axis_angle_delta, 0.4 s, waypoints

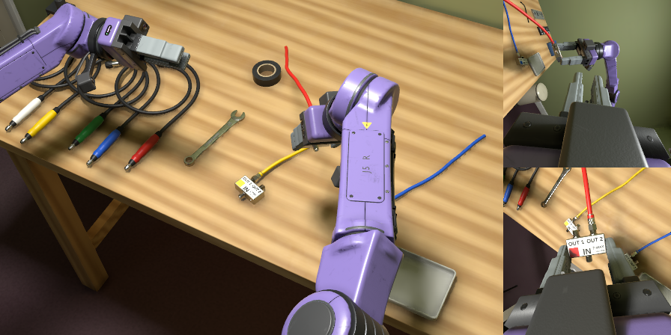R 664 -13 1014, 15 51 -85, 77 -60 -22, 54. L 615 226 1101, 25 -97 4, -40 -7 92, 17. Camera 92 -438 1865, 43 44 -79, 63 -77 -8

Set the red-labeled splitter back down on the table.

right position: 3.2 -2.0 -12.5; rotation: -0.91 -0.39 0.10 13.8; gripper: 4.4
left position: 0.0 0.0 0.0; rotation: -0.33 -0.75 -0.57 0.1
